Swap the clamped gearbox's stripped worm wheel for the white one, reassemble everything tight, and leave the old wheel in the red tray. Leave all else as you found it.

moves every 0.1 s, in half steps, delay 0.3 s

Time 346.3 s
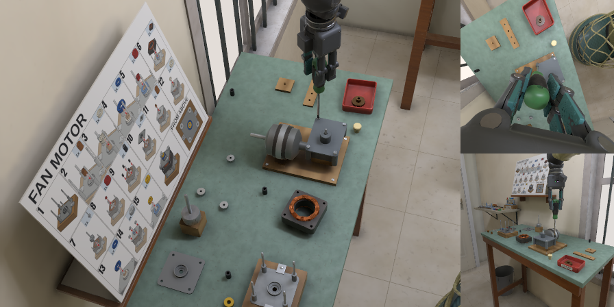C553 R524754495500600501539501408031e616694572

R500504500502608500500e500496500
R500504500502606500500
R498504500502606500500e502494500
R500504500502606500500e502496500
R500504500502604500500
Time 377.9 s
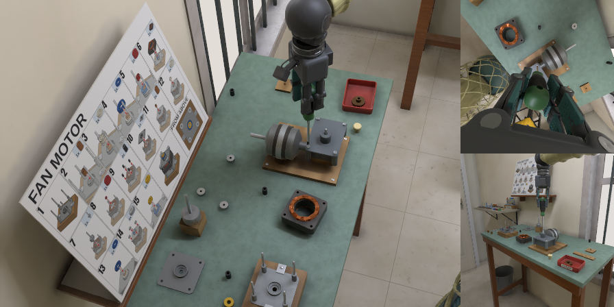C553 R516753474500600498457501590031e598704562

hold
R498502500500528500500
R498504500502558500500e498500498
R500504500502580500500
R500504500502594500500e500500500
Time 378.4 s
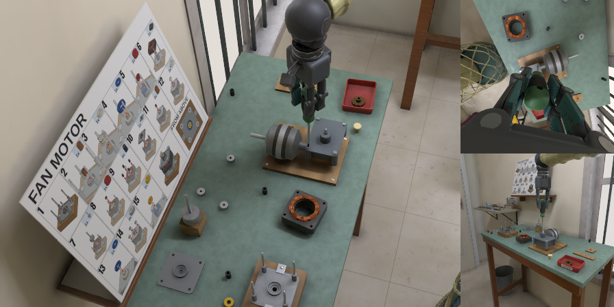C553 R516754474500600498444501583031e598704562

R500504502500602500500
R500504502500602500500e504502504
R500504500502602500500
R500504500502602500500e502498502
R502504500502602500500e502504502
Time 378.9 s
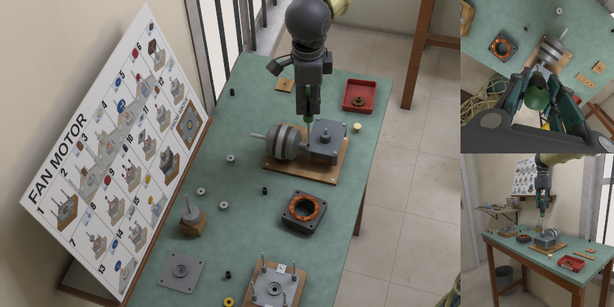C553 R516754474499600498515502599031e598703562

R502504500502602500500
R500504502500600500500e502496500
R500504500502600500500e498502498
R500504500502602500500
R500504500502602500500e498492498
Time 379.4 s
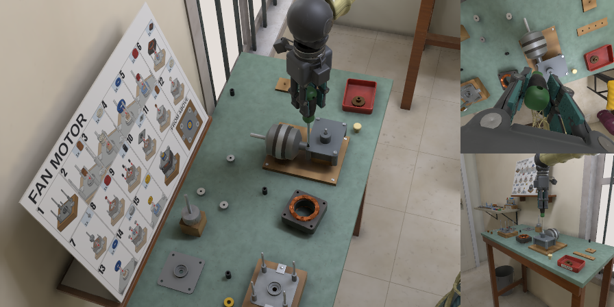C553 R516754474498600499589502546031e598702562

R502504500502600500500e498500498
R500504500502600500500e496500496
R500504500500600500500e496498496
R500504500502600500500e498496498
R500504498502600500500e496496496
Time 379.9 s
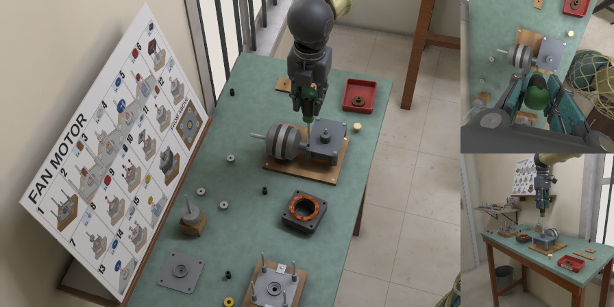C553 R517754474498600500589501455031e598701562

R500504500502600500500e496498496
R500504500502602500500e496496496
R500504500502602500500e496496496
R500504500502600500500e496498496
R498504500502600500500
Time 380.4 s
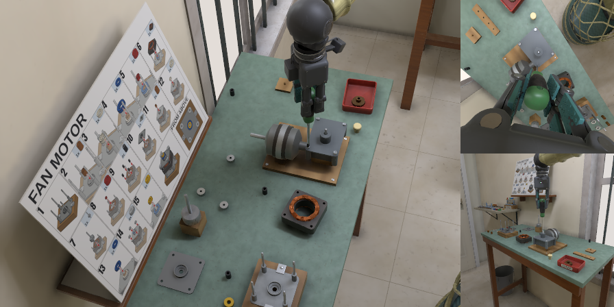C553 R517754473500600500516500401031e598700562

R498504500502600500500e496496496
R500504498502600500500
R500504500502600500500e498500498
R498504500502600498500
R498504500500602498500e500498500
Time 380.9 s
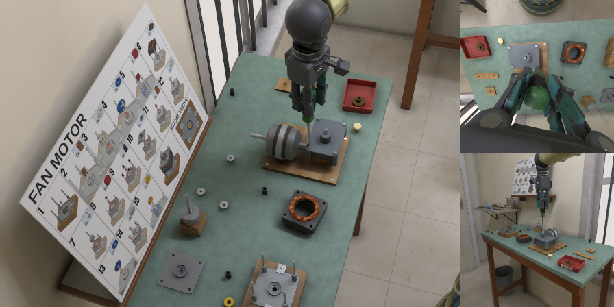C553 R516754473500600500429500430031e598699562

R500504500502602500500e500500500
R500500500502580500500
R500492500500540500500
R500488500500492500500e500498500
R500488498500442500500e498500498
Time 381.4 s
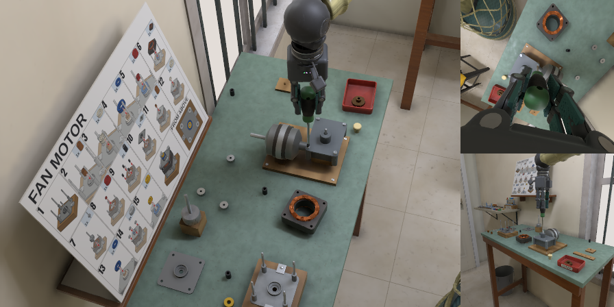C553 R516754473500600499401501517031e598698562

R502494498500410500500e498500498
R502498498500400500500e498502498
R500498498500400500500e500506502
R500500498500400500500e500508502
R500498500500400500500e500504500
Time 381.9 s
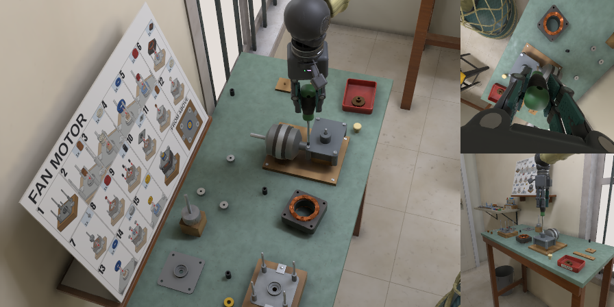C553 R516753473501600499400501496031e598697562

R502500500500400500500e500504500
R502498500500398500500e500504500
R500496500500398500500e500502500
R502500500500400500500e500506500
R500498500500398500500e500506500
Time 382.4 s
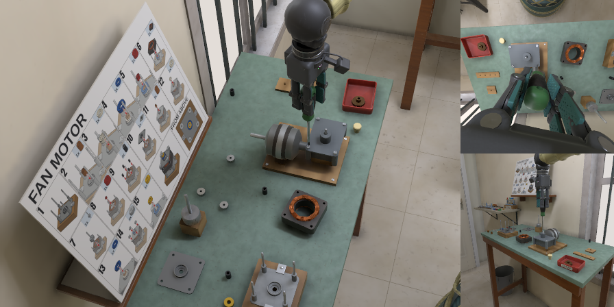C553 R517753473500600500444500417031e598698562

R500500500500400500500
R500502500500400500500e500506500
R500498500498400500500e502508502
R500500500498400500500e502506502
R500500500500400500500e500506500
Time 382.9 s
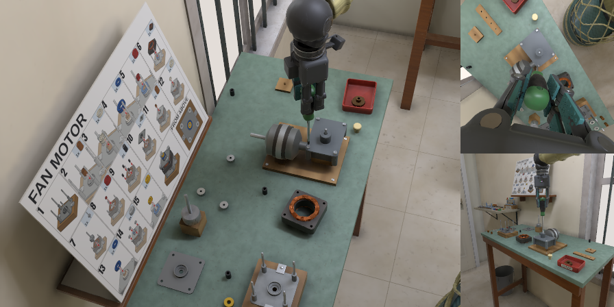C553 R517753474499600501536501407031e598699562

R500498500500400500500e500506500
R500500500500400500500e500506500
R498498500500398502500e502504502
R500500498498398502500
R500500498498400500500e502506502
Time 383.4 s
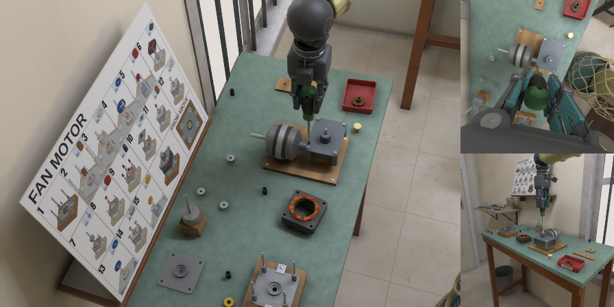C553 R517753474499600500597501475031e598701562

R498498500500400500500e500506500
R498500500500400500500e496506496
R500502498500398500500e496506496
R500504498500410500500
R500508498500446500500e498506498
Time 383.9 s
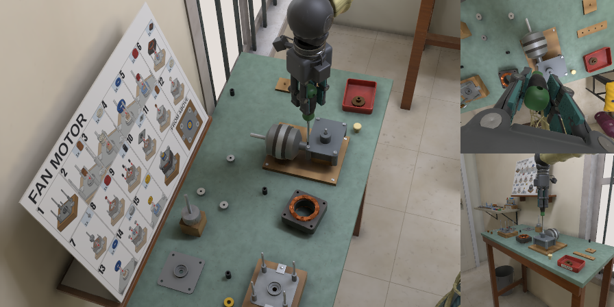C553 R516753474498600499577502564031e599702563

R500510498500482500500
hold
R500502500
hold
hold
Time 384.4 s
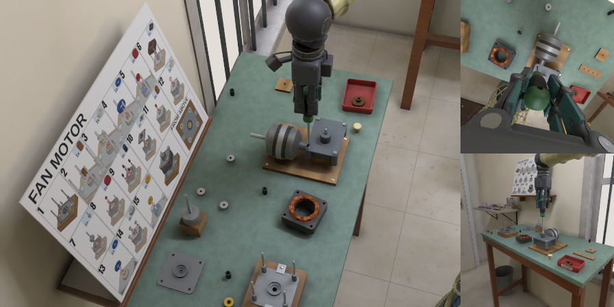C553 R516754474499600499525502597031e598704562

R500502500500542500500e504500504
R500504500500584500500e504498504
R502504500500602500500e504498504
R502504500502602500500e502498502
R500504500502602500500
R500504500502602500500e500496500
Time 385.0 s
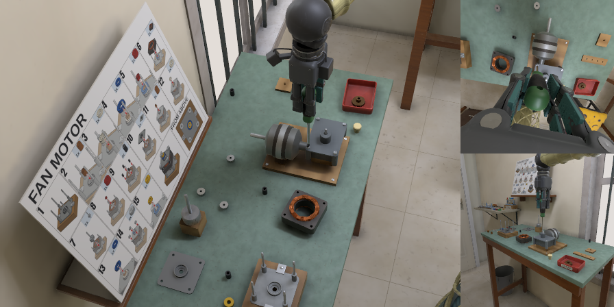C553 R516754474499600498553502585031e598704562

R500504500500604500500e502500502
R500504500502602500500e498498498
R500504500502602500500e496498496
R500504498502602500500
R500504500502604500500e496494496
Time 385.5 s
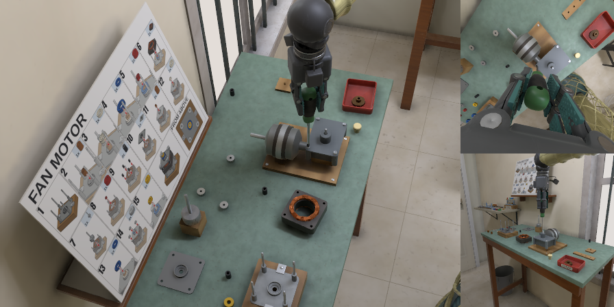C553 R517754474498600499600502506031e599702563

R500504500502604500500e496500496
R500504500502602500500e496500496
R500504500502600500500
R500504500502602500500e496494496
R500504498502604500500e498498498
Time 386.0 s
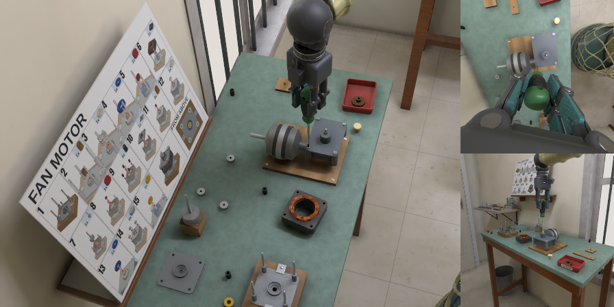C553 R517754473499600500563501422031e598701562

R500504498502602500500e496496496
R500504500502602500500e496498496
R498504500502602500500e498494498
R498504500502602500500e498496498
R500504500502602500500e498498498
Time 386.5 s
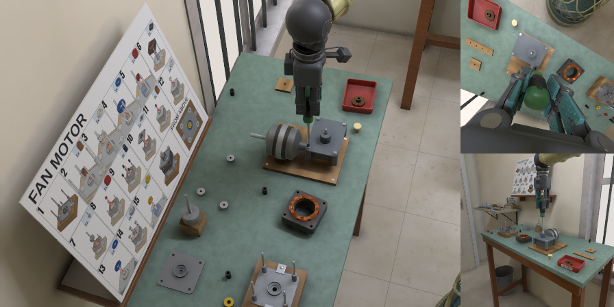C553 R517754473500600500474500404031e598700562

R500504500502602500500
R500504500502602498500e500496500
R498504500502602498500
R498504500502602498500e500496500
R500498500502572500500
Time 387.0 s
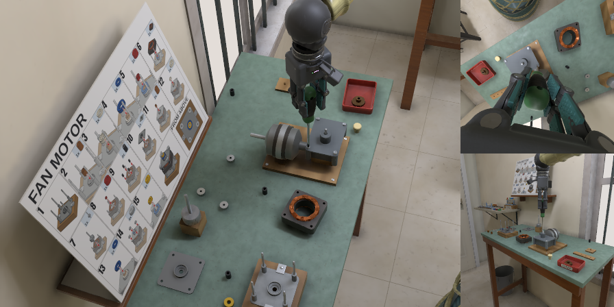C553 R516754473500600499406500466031e598698562

R502490500500530500500
R500486500500478500500e500498500
R500490498500430500500e498500498
R500496498500406500500e496502496
R502498498500398500500e498510500
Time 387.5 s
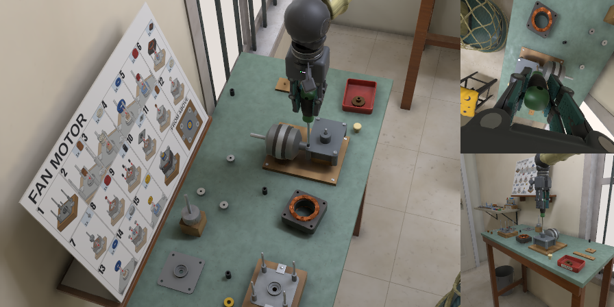C553 R516754473500600499406501534031e598696562

R502498498500398500500
R502502500500400500500e498504498
R502500500500400500500e500508500
R500500500500398500500e500512502
R500498500500398500500
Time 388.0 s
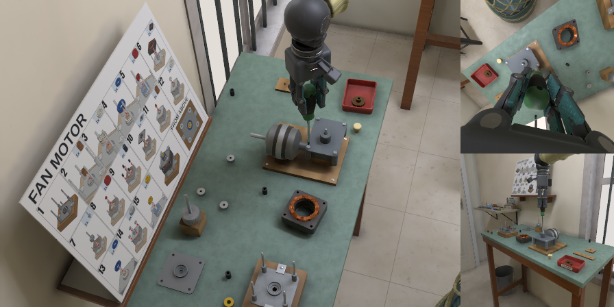C553 R516753473501600500411501454031e598697561

R502500498500400500500e500504500
R502498498500398500500e500510500
R500498500500398500500e500510500
R500498502500400500500
R500500500500400500500e502506502
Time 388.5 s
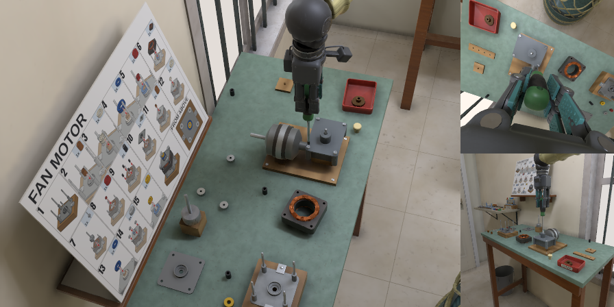C553 R517753473500600501485501401031e598699562

R500498500498400500500
R500500500498400500500e502508502
R500498500500400500500e500512502
R500500500500398500500
R498500500500400500500e502504502
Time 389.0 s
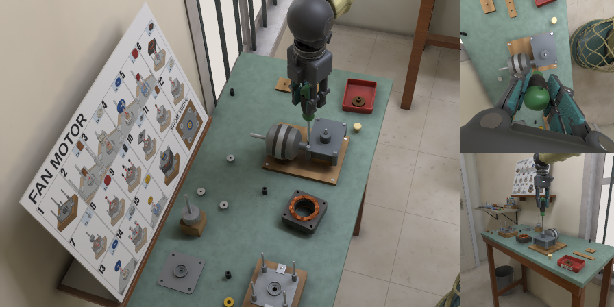C553 R517753474499600501572501431031e598700562

R498500500500400500500
R498500500500398500500e500508500
R498498500498398502500
R500500498498400500500e500508500
R500498498500398500500e498506498
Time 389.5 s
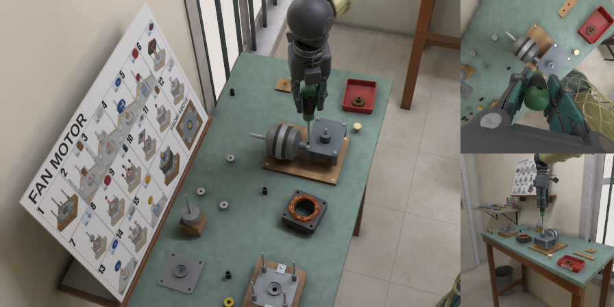C553 R516753474499600500598501518031e598702562

R500502498500398500500e498510500
R500504498500420500500
R500508498500458500500
R502516498
hold
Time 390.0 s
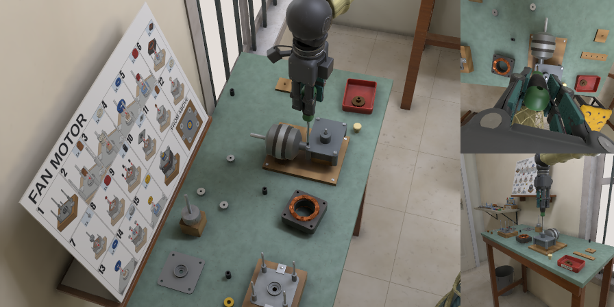C553 R516753474499600499542502591031e598704562

hold
R500502500500542500500e502508502
R500504500500586500500
R500504500500602500500e504500504
R502504500500604500500e504500502
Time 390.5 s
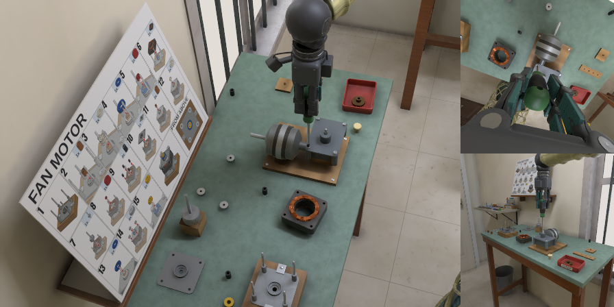C553 R516754474499600498525502597031e598704562

R502504500502602500500e500500500
R500504500502602500500
R500504500500602500500e502494502
R502504500502602500500e498502498
R500504500502602500500
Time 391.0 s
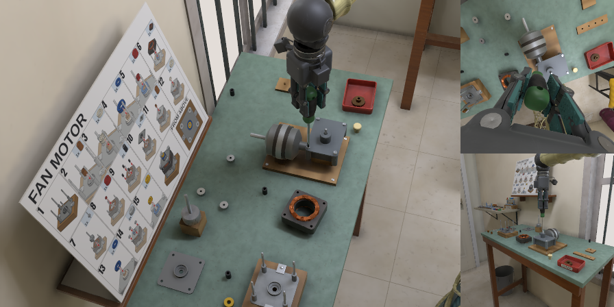C553 R517755474498600499590502543031e599704563

R500504500500602500500e498500498
R500504498502602500500
R500504498502602500500e496496496
R500504500502602500500e496500496
R500504500502602500500e498498498
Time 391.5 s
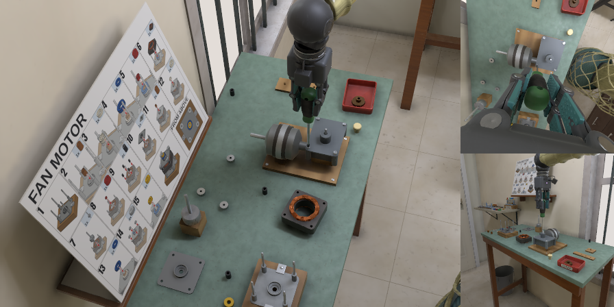C553 R517755474499600500587501452031e598703562

R500504500502602500500e496496496
R500504500502602500500e496498496
R498504500502602500500e498494498
R498504500502602500500e496494496
R500504500502602500500e496498496
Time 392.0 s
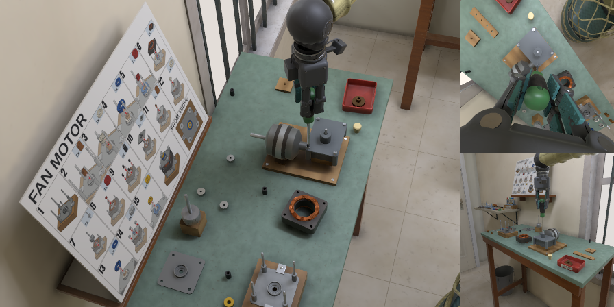C553 R517755473499600500511500401031e598702562

R500504500502602500500e498496498
R500504500502600500500e500496500
R500504500502602500500e500496500
R498504500502602498500e496496496
R498504500502602498500e498494498
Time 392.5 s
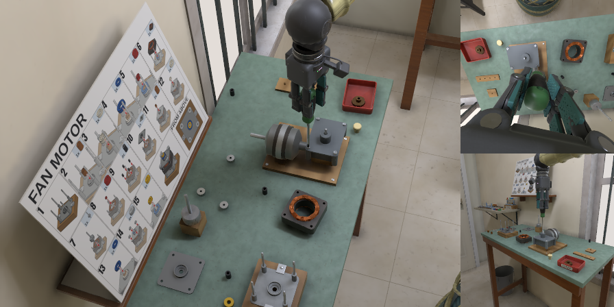C553 R516755473500600500425500433031e598701562

R500504500502600500500e500498500
R500498500502572500500
R500490500
R500486498500476500500
R502490498500430500500e498500498
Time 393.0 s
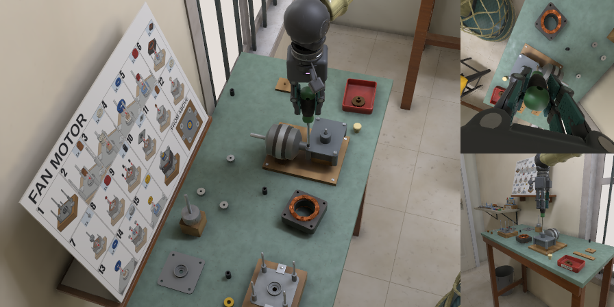C553 R516755473500600499402501521031e598699562

R502496498500406500500e498506498
R500500498500400500500e498510500
R500498500500400500500
R502498500500400500500e498504498
R504500498500400500500e500510500
